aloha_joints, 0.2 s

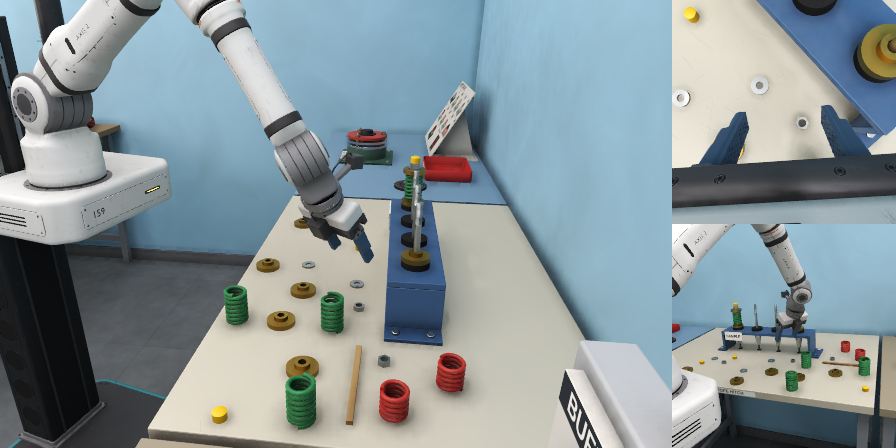R joints 5 48 98 55 36 61, 665 55 120, 21 47 -86, 92 -39 1, 72. Torso joints 591. Base. Camera 928 -724 507, -32 87 -38, 94 35 1
[0.089, 0.842, 1.711, 0.961, 0.634, 1.072, 0.65, 0.591, 0.000, 0.000, 0.000]

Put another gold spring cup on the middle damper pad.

[0.093, 0.888, 1.699, 0.770, 0.808, 0.810, 0.65, 0.591, 0.000, 0.000, 0.000]
